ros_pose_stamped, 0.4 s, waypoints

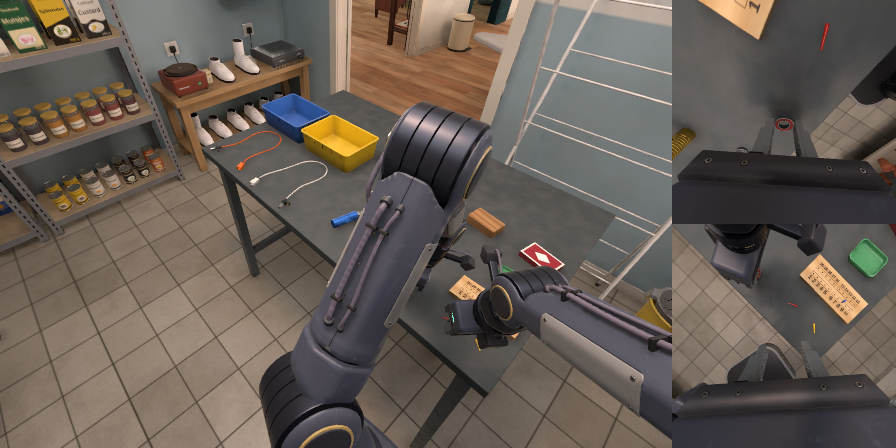R 374 193 945, 16 28 -95, 87 -50 0, 48. L 410 369 833, -9 13 -99, -81 -58 -1, 27. Camera 17 70 1513, 38 59 -71, 84 -54 0
right_pose: {position: {x: 0.3740, y: 0.1933, z: 0.9449}, orientation: {x: -0.855, y: -0.493, z: -0.141, w: 0.080}}
right_gripper: {position: 0.0478}
left_pose: {position: {x: 0.4100, y: 0.3688, z: 0.8328}, orientation: {x: -0.887, y: 0.454, z: 0.070, w: 0.039}}
left_gripper: {position: 0.0268}

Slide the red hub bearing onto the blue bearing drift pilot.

left_pose: {position: {x: 0.4107, y: 0.3687, z: 0.8304}, orientation: {x: -0.887, y: 0.454, z: 0.071, w: 0.038}}
left_gripper: {position: 0.0140}
